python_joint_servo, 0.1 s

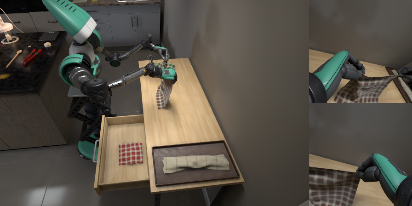R joints 124 61 -123 111 51 -35 89, 589 -185 1125, 34 37 -86, 94 -15 31, 0, tips 14 40 125, 20 51 126, 3 47 125, -13 47 121, -27 49 109. L joints 32 15 -11 104 48 -60 53, 590 57 1118, 17 -89 -43, -98 -17 -3, 0, tips 15 -38 125, 21 -49 125, 5 -49 126, -13 -47 122, -28 -49 110. Torso joints 315. Base. Camera 354 -1139 1863, 9 71 -70, 99 -12 0
right.servo_j([2.160, 1.068, -2.138, 1.945, 0.883, -0.617, 1.559])
right.gripper.move(0.000)
right.move_thumb(0.014, 0.040, 0.125)
right.move_index(0.020, 0.051, 0.126)
right.move_middle(0.003, 0.047, 0.125)
right.move_ring(-0.013, 0.047, 0.121)
right.move_little(-0.027, 0.049, 0.109)
left.servo_j([0.562, 0.270, -0.199, 1.813, 0.831, -1.055, 0.933])
left.gripper.move(0.000)
left.move_thumb(0.015, -0.038, 0.125)
left.move_index(0.021, -0.049, 0.125)
left.move_middle(0.005, -0.049, 0.126)
left.move_ring(-0.013, -0.047, 0.122)
left.move_little(-0.028, -0.049, 0.110)
torso.move(0.315)
base.move(0.000, 0.000, 0.000)

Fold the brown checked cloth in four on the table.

right.servo_j([2.108, 1.016, -2.134, 1.876, 0.830, -0.596, 1.573])
right.move_thumb(0.018, 0.068, 0.113)
right.move_index(0.019, 0.035, 0.119)
right.move_middle(0.005, 0.039, 0.121)
right.move_little(-0.028, 0.050, 0.110)
left.servo_j([0.600, 0.260, -0.222, 1.721, 0.841, -1.022, 0.875])
left.move_thumb(0.019, -0.067, 0.113)
left.move_index(0.019, -0.034, 0.118)
left.move_middle(0.005, -0.040, 0.121)
left.move_ring(-0.013, -0.047, 0.121)
left.move_little(-0.028, -0.050, 0.110)
